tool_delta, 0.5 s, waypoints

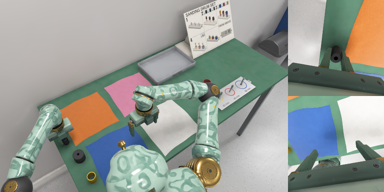R 2 815 517, 0 100 0, 82 0 58, 110. L -376 929 514, 1 100 0, 82 -1 58, 26. Base. Camera 958, 0 76 65, 100 0 0

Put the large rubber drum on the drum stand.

R507470500 L500500472500500500474 B500500500
